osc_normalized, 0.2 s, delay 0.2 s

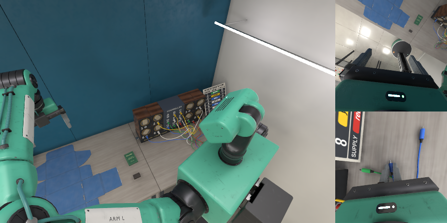R 442 -670 17, -2 -48 -88, -100 3 1, 11. L 528 397 780, 0 0 -100, 0 -100 0, 110. Base. Camera -34 391 1283, 50 -50 -70, -70 -71 1

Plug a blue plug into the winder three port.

[0.004, 0.006, 0.164, 0.001, 0.004, 0.027, 1.00, 0.002, 0.000, -0.001, 0.000, 0.000, 0.000, -1.00, 0.000, 0.000, 0.000]
